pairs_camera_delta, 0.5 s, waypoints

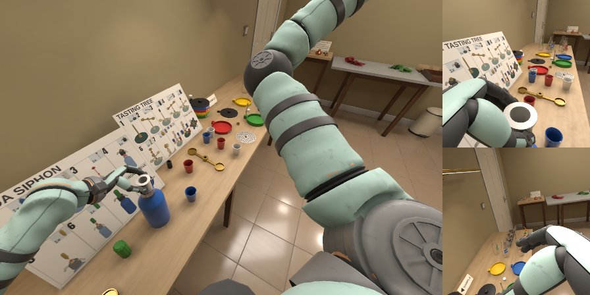R 243 -386 486, -64 3 77, 66 -49 57, 81, tips 13 -10 103, 18 89 104, 3 90 105. L -228 105 507, 67 41 62, 22 68 -70, 26, tips 11 -19 104, 17 -57 105, 3 -59 105. Base. Head -32 39. Camera 645, 3 -75 -67

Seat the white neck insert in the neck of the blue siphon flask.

R: position x=+0 y=+0 z=+0 thumb thumb_x=+0 thumb_y=+0 thumb_z=+0 | L: position x=-1 y=+9 z=+7 rotation rx=-0.1 ry=+0.2 rz=-0.2 grip=+3 thumb thumb_x=+0 thumb_y=+1 thumb_z=+0 index index_x=+0 index_y=-2 index_z=+0 middle middle_x=+0 middle_y=-2 middle_z=+0 | base forward=+0 left=+0 turn_left=+0.0
